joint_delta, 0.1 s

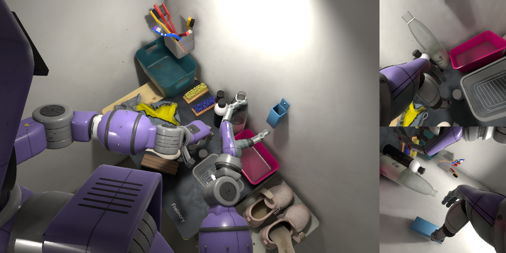R joints -16 35 19 134 -28 -21 -19, 417 -398 288, 71 -70 -7, 70 71 4, 76, tips 15 2 125, 21 92 125, 4 92 125, -12 93 122. L joints 78 -11 -95 75 23 -65 64, 404 -251 97, 0 1 -100, -83 56 1, 43, tips 15 -18 124, 24 -75 125, 6 -76 125, -10 -40 66. Torso joints 449. Camera 58 -325 957, 42 12 -90, 17 -98 -5

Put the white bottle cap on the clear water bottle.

R514466485493450519476500t500500500i500501501m500500500r500500500 L464487514463471523467501t500500500i500500500m500500500r500500499
